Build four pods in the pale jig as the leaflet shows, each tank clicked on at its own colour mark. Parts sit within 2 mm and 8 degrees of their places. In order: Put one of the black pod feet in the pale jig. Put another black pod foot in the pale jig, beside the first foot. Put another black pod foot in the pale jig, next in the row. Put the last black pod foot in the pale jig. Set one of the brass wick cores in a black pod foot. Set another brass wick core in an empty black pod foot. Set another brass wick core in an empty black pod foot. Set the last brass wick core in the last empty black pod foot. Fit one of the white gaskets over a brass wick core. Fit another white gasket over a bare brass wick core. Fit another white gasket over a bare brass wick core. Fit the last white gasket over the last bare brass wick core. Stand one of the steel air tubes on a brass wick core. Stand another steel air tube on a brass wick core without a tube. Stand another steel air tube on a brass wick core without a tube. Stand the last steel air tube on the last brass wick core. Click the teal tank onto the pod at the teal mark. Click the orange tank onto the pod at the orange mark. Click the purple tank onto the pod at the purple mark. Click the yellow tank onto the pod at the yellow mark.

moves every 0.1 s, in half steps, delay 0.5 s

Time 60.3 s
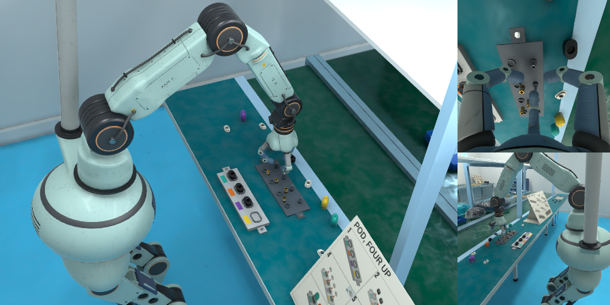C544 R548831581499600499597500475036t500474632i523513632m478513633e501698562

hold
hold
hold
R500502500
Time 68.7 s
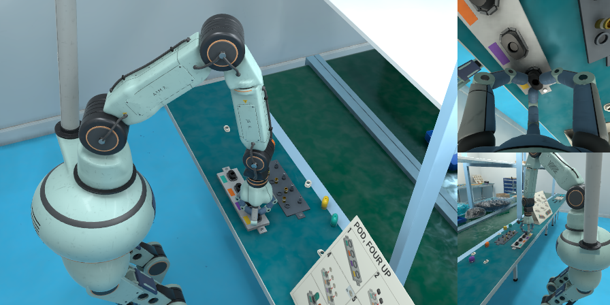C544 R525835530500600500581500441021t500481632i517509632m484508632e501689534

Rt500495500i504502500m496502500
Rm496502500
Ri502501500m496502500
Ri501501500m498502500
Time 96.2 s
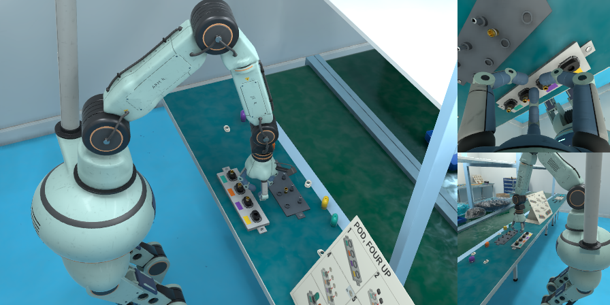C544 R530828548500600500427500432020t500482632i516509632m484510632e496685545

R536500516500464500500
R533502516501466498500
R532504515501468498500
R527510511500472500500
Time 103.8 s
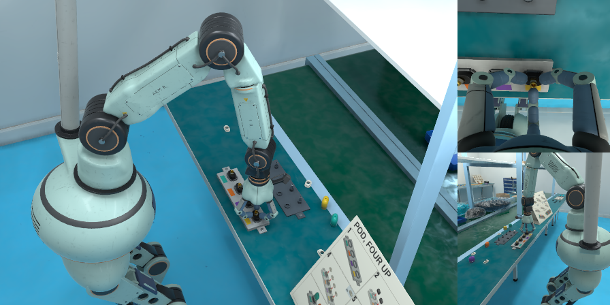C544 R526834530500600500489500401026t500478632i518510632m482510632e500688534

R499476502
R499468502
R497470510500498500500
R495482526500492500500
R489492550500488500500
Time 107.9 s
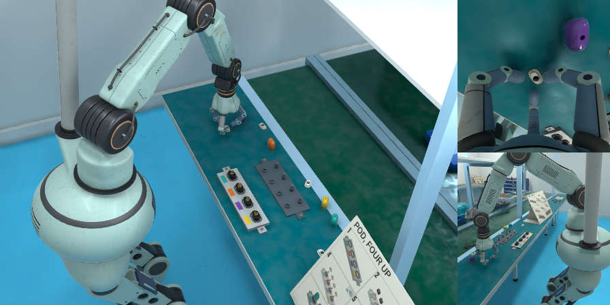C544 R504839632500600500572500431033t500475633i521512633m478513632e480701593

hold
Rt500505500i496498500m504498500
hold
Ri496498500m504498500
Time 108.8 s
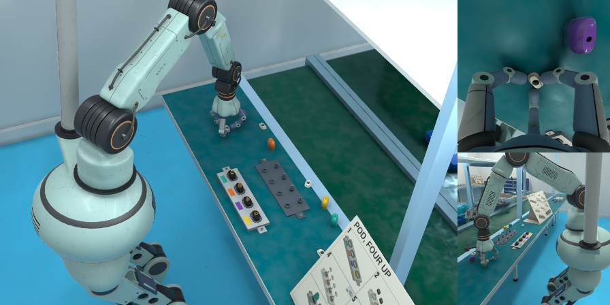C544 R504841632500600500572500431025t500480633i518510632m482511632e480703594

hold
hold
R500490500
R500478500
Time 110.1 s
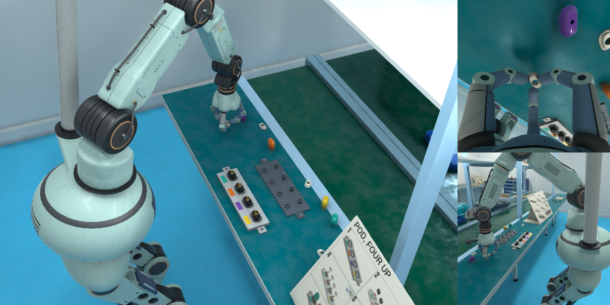C544 R504831627500600500573500432021t500481632i516509632m484509632e479694588

R506500398500492500500
R505502402499492502500
R508502409497492500500
R507508424498494499500
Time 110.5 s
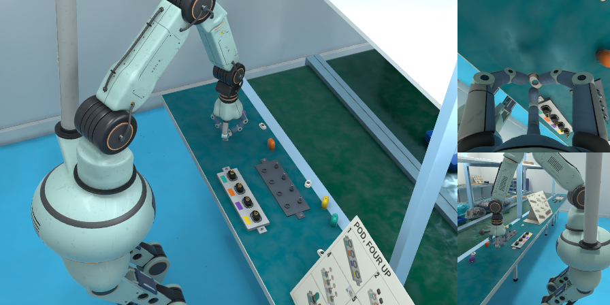C544 R506826607500600501577501436021t500481632i516509632m484509632e480685577

R505512442498496499500
R503514464m501500499
R501510483
R501506496
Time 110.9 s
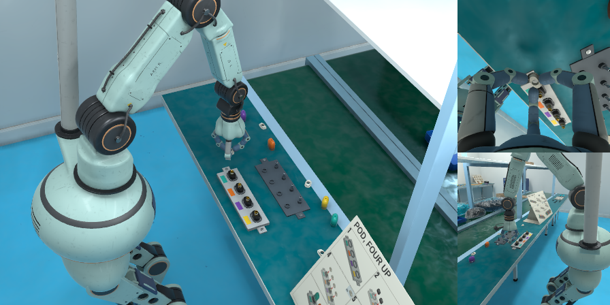C544 R507826585500600501580501440021t500481632i516509632m484509632e483681566

R501502498m501500500
hold
R500500500
R500500500500498500500
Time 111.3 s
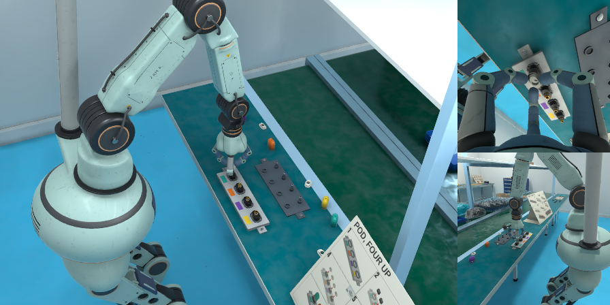C544 R508828572500600500582500443021t500481632i516509633m484509632e487682560

R500502500
R500504500500498500500
R500508500500496500500
R500510500
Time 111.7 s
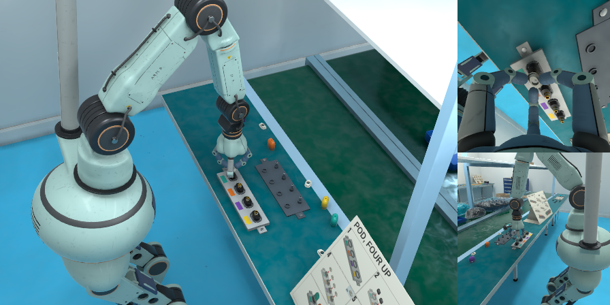C544 R508829572500600500582500443021t500481632i516509633m484509632e488682560

R500512500
R498514499
R498514499
R500512500
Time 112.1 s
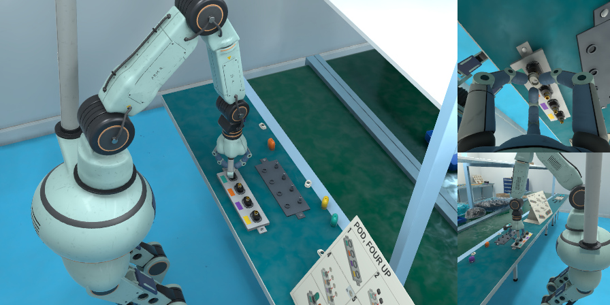C544 R508829572500600500583500444021t500481632i516509633m484509632e488682560

R502510501
R500508500
hold
hold
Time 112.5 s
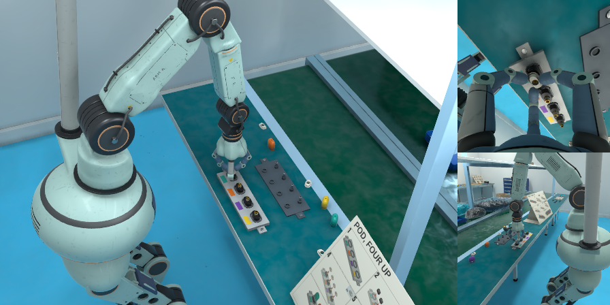C544 R508832571500600500584500445021t500481632i516509633m484509633e490685561

Ri499500500
Ri499500500m500499500
Rt500498500i502501500m498501500
Rt500495500i504502500m496502500
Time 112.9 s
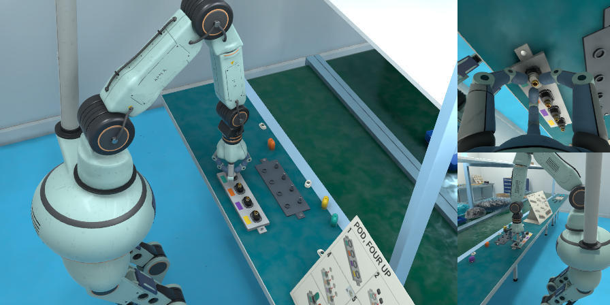C544 R508834572500600500584500445021t500481632i516509632m484509632e491686562

Rt500495500i505503500m495503500
hold
hold
hold
R500494500
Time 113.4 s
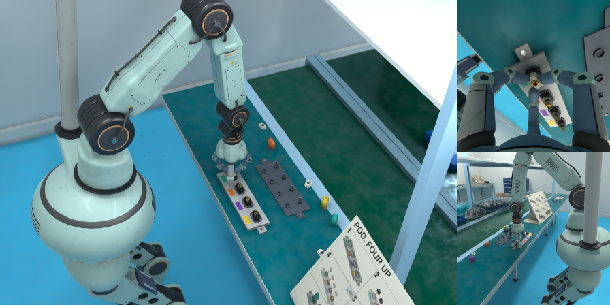C544 R508834571500600500584500445022t500480632i517509632m484509632e491686562

R500486500
R500480500
R502474501
R505478509500496500500
R510488520500490500500
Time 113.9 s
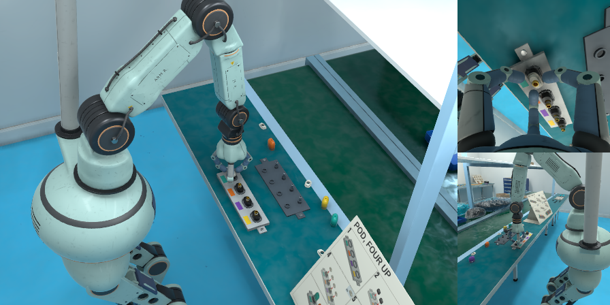C544 R508834571500600500584500445032t500475632i521512633m479512632e491686562

R518496539500482500500
R524500560500474500500
R533500577500468500500
R537500585500464500500
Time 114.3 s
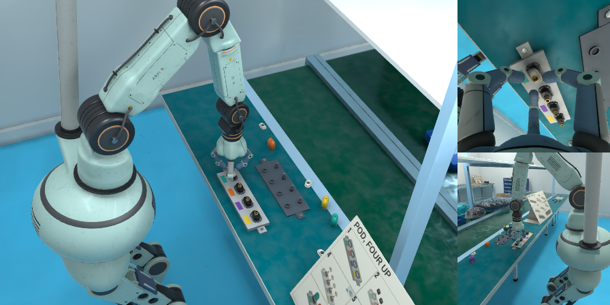C544 R508830572500600500584500445032t500475632i521512633m479512632e488683561

R539500587502462501500
R539500587502460501500
R540500588500460500500
R539500587501462498500
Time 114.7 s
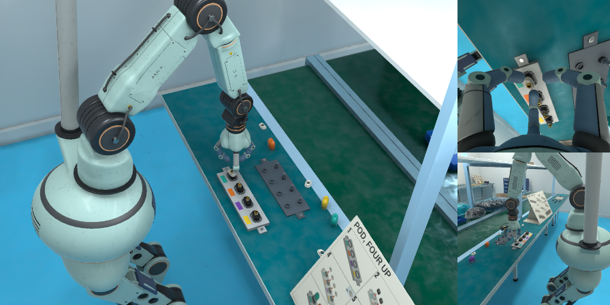C544 R512828579500600500590500456032t500475632i521512633m479512632e487683564

R538500588501462498500
R539500587500462500500
R537504585502464501500
R536512584503464500500
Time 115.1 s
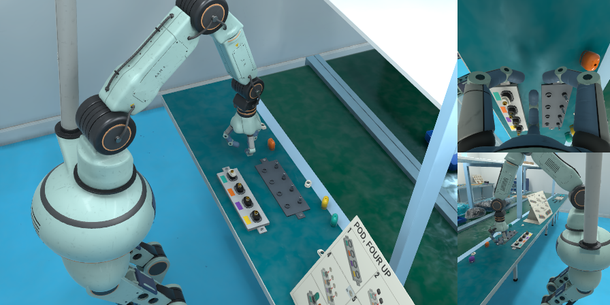C544 R520828598499600500599500484032t500475632i521512633m479512632e488689572

R535522576501466498500
R527530562501474498500
R518530542501482498500
R510524523501490498500
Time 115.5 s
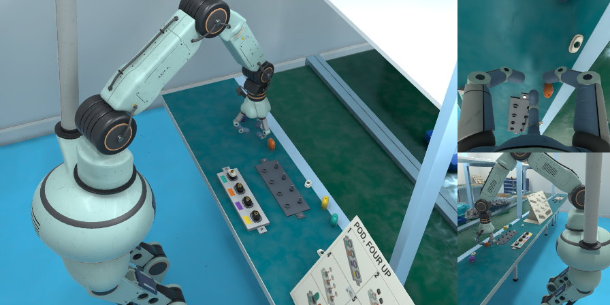C544 R529828617500600499599500513032t500475632i521512633m479512632e489698580

R505514509501496498500
hold
hold
R500500500
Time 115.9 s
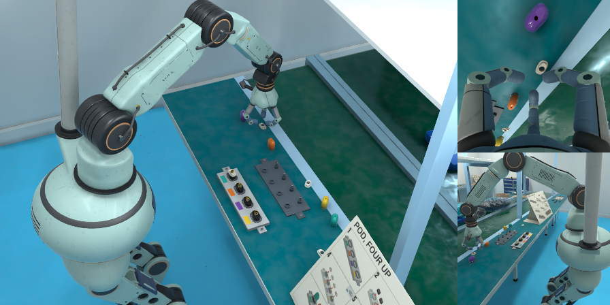C544 R536833633500600499593501536032t500475632i521512633m479512632e491710588

hold
hold
R500502500500498500500
R500506500
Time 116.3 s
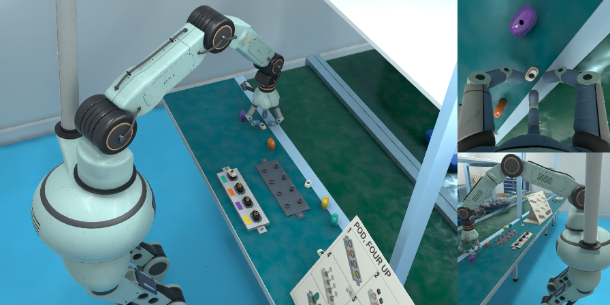C544 R537836636500600500591500540032t500475632i521512633m479512632e492715590

R500510500500498500500
R500514500
R500518500500498500500
R500516500
R500512500
R500508500
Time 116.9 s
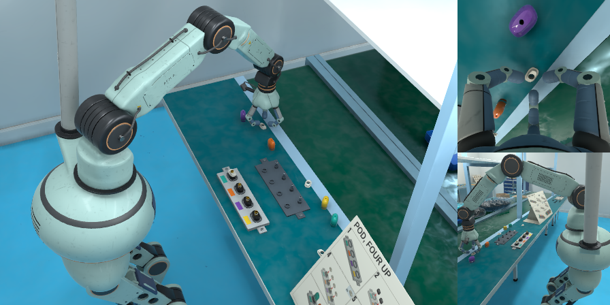C544 R537837636500600500591500541032t500475632i521512633m479512632e492715590

hold
hold
Rt500506500i496498500m504498500
hold
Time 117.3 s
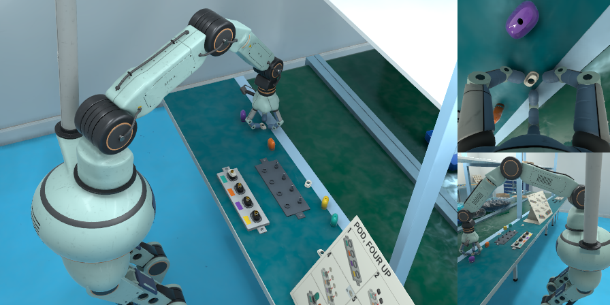C544 R537840637500600500591500542032t500475632i521512633m479512632e493718591

Ri496498500m504498500
Rt500503500i496498500m504498500
Rt500503500i496498500m504498500
Rt500503500i496498500m504498500
Rt500499499i499499499m501499499
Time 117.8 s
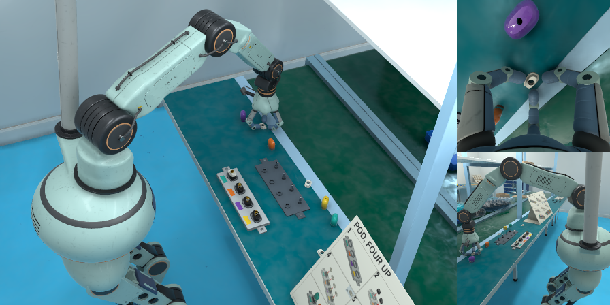C544 R537841637500600500591500542028t500479632i519511632m481511632e493718591

hold
hold
hold
hold
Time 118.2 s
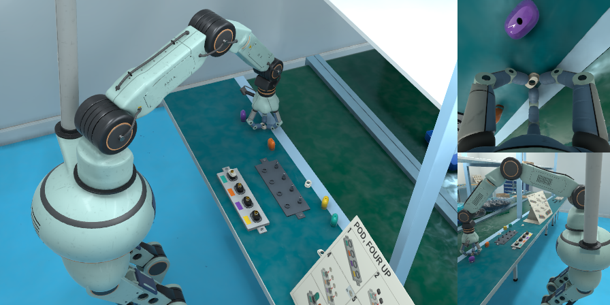C544 R537841637500600500591500542021t500482633i516509633m484509633e493718591

R498488499
R498476496
R496460486
R492448471
